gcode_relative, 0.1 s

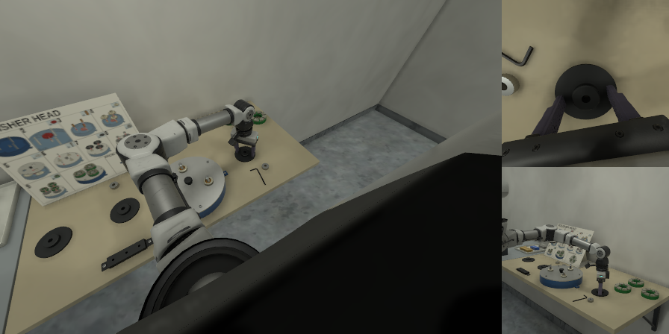R 730 -267 19, 1 0 -100, 73 69 0, 68. Base. Camera 236 -35 603, 54 -29 -79, -47 -88 0

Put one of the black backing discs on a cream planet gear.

G91 G1 X0.1 Y-0.1 Z0.5 A0.0 B0.0 C0.0 S28.2
